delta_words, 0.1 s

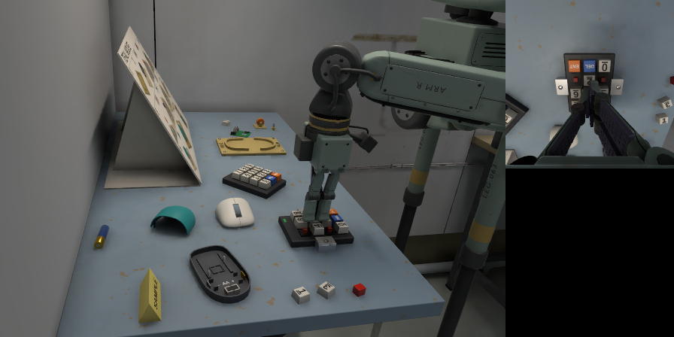R 132 351 621, 0 100 -1, 21 -1 -98, 0. Base. Camera 396, 3 41 91, 100 -7 0

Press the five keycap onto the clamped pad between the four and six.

R down 15 near 1 tipaway 0 open 1 B500500500
